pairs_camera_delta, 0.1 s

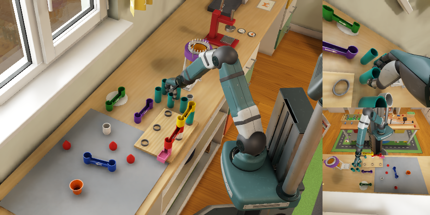R 50 -62 2206, -5 72 70, -47 -63 62, 31, tips 15 20 124, 21 66 125, 4 67 126. Base. Camera 1573, 5 -72 -70

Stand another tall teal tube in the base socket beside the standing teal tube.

position x=+0 y=-9 z=-12 rotation rx=+0.1 ry=+0.1 rz=+0.0 grip=-16 thumb thumb_x=+1 thumb_y=+16 thumb_z=-3 index index_x=+0 index_y=-8 index_z=-2 middle middle_x=+0 middle_y=-6 middle_z=-2 | base forward=+0 left=+0 turn_left=+0.0
